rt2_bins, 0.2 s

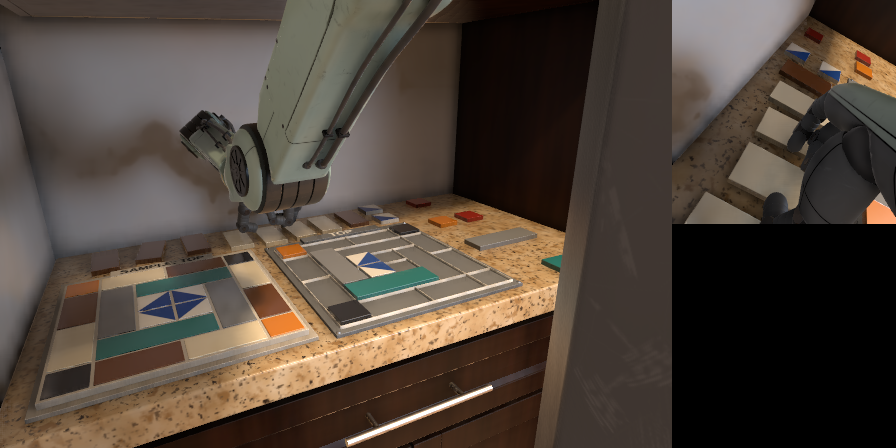R 777 -40 19, 19 1 -98, 5 -100 0, 32, tips 22 21 130, 22 91 132, 8 53 89, -13 48 80. Base. Camera -129 171 341, 88 -36 -32, -39 -92 -3

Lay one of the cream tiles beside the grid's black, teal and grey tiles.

0 128 128 121 128 126 128 187 128 129 127 128 127 128 128 128 128 128 128 128 128 128 128
